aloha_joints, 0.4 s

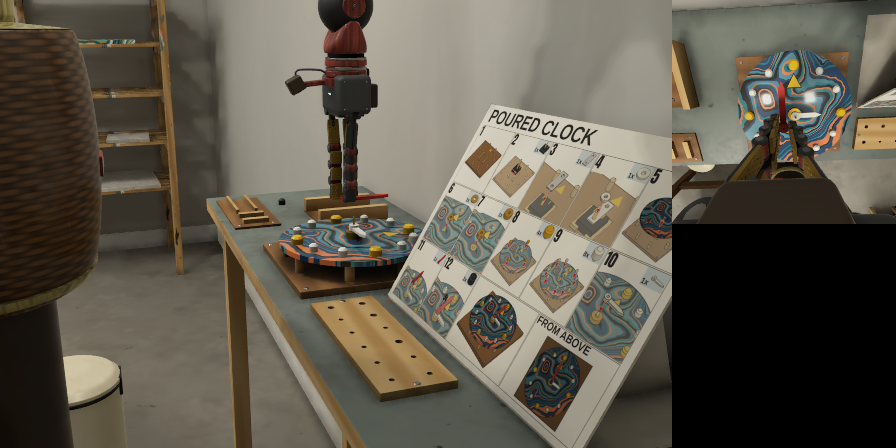R joints 0 32 43 84 1 21 0, 570 1 121, 0 0 -100, -1 -100 0, 14. Torso joints 472. Base. Camera 200 -1029 369, 31 91 -27, 95 -32 -1
[0.002, 0.560, 0.743, 1.471, 0.014, 0.360, 0.000, 0.11, 0.472, 0.000, 0.000, 0.000]

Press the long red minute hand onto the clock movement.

[0.041, 0.584, 0.739, 1.449, -0.009, 0.360, -0.019, 0.00, 0.472, 0.000, 0.000, 0.000]
